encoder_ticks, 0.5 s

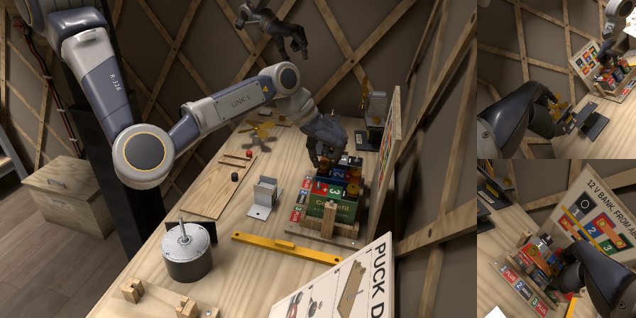R joints 22 45 -79 87 19 -69 46, 520 -1 134, -1 1 -100, 96 27 0, 9, tips 14 30 124, 15 64 125, 7 45 64, -10 42 56, -22 42 51. L joints 20 99 131 116 -59 -116 -164, 364 346 260, 48 -21 -85, -78 35 -52, 31, tips 15 -15 125, 15 -78 125, 6 -43 74, -10 -41 66, -22 -39 59. Torso joints 711. Base. Camera 579 -625 574, -34 75 -57, 92 38 -5
2299,2564,1151,3041,2265,1266,2571,9,14,30,124,15,64,125,7,45,64,-10,42,56,-22,42,51,2278,3173,3536,3366,1376,733,183,31,15,-15,125,15,-78,125,6,-43,74,-10,-41,66,-22,-39,59,711,0,0,2048

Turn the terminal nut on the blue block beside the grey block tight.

1952,2604,1360,2798,2107,855,3230,0,16,42,121,17,50,121,7,45,63,-10,42,56,-22,42,51,2278,3172,3537,3365,1377,734,184,30,15,-15,125,15,-78,125,6,-44,74,-10,-41,65,-21,-39,59,711,0,0,2048
